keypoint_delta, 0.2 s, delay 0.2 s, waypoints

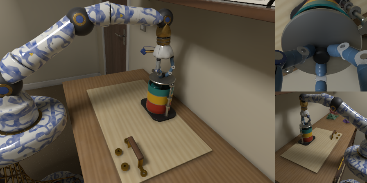R 140 364 725, 11 99 -2, 61 -5 79, 21, tips 0 -18 146, 17 10 146, -15 9 146. Base. Camera 589, 3 54 84, 100 -5 0

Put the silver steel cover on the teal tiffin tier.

R500526499509499513491501491t500508496i491495495m510493495 B500500500
